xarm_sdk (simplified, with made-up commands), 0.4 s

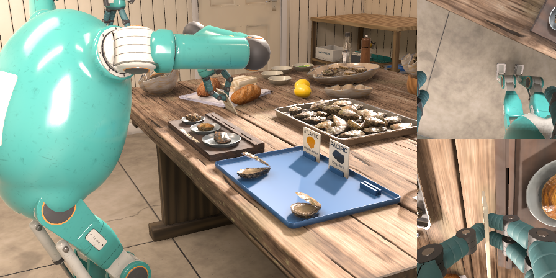R 519 -80 134, 41 -11 -91, -85 32 -42, 0, tips 0 -8 144, 12 7 146, -12 7 147. L 356 280 329, 0 0 -100, 0 -100 0, 126, tips 0 75 145, 12 -74 147, -12 -74 147. Base. Camera -635 -1291 531, 63 71 -31, 74 -67 -4
right.set_servo_cartesian([518.9, -79.5, 134.0, -155.2, 1.9, -109.8])
right.set_gripper_position(0)
right.move_thumb(0.0, -7.6, 144.5)
right.move_index(11.5, 6.7, 145.6)
right.move_middle(-11.5, 6.6, 146.7)
left.set_servo_cartesian([355.6, 279.7, 329.3, 180.0, -0.1, 0.1])
left.set_gripper_position(850)
left.move_thumb(0.0, 75.1, 145.4)
left.move_index(11.5, -74.0, 146.6)
left.move_middle(-11.5, -74.0, 146.6)
base.move(0.0, 0.0, 0.0)

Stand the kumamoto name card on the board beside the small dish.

right.set_servo_cartesian([533.5, -0.6, 113.2, -153.4, 2.3, -109.9])
right.move_thumb(0.0, 23.4, 123.5)
right.move_index(11.5, -16.8, 131.4)
right.move_middle(-11.5, -20.1, 130.9)
left.set_servo_cartesian([355.4, 279.6, 329.7, 179.9, -0.1, 0.1])
base.move(-0.1, 0.0, 0.0)
